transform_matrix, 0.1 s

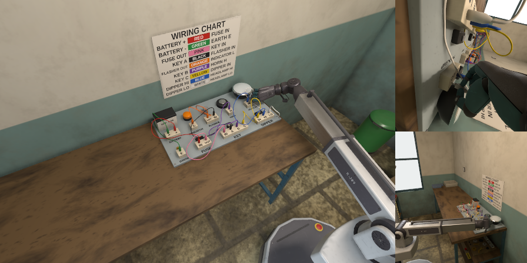R 902 -4 63, 85 29 -45, -32 95 -1, 0, tips 18 37 104, 19 57 103, 6 34 78, -8 30 70, -17 31 63. Base. Camera 158 648 841, 60 -23 -76, -39 -92 -3
matrix: -0.421 -0.322 0.848 0.902 -0.149 0.947 0.285 -0.004 -0.895 -0.006 -0.447 0.063; gripper: 0.000; thumb: 0.018 0.037 0.104; index: 0.019 0.057 0.103; middle: 0.006 0.034 0.078; ring: -0.008 0.030 0.070; little: -0.017 0.031 0.063
base: 0.000 0.000 0.000

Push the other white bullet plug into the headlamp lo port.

matrix: -0.316 -0.321 0.893 0.898 -0.109 0.947 0.302 -0.004 -0.942 -0.002 -0.334 0.065; thumb: 0.019 0.040 0.101; index: 0.020 0.054 0.102; middle: 0.007 0.033 0.077; ring: -0.009 0.030 0.069; little: -0.016 0.031 0.063
